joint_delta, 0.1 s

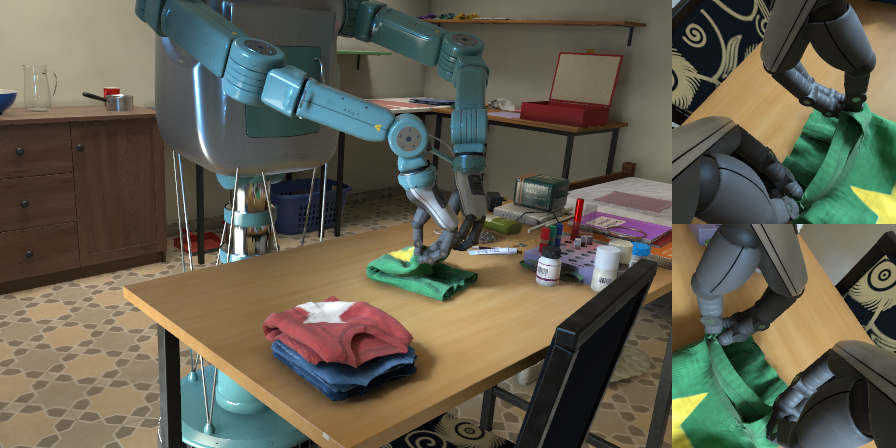R joints 72 1 -92 46 76 -54 20, 538 8 76, -37 -5 -93, 81 47 -35, 0, tips 14 45 122, 20 54 125, 5 55 125. L joints 79 24 -105 72 75 -47 45, 524 110 76, -37 -6 -93, -91 24 35, 0, tips 11 -45 122, 20 -56 125, 4 -57 125. Torso joints 352. Base. Camera 1246 -840 440, -71 64 -28, 66 75 4

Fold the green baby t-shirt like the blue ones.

R498495501489501502493500t505523488i500481491m500490495 L498498502493506501487500t507476488i499520490m501509495 B500500500
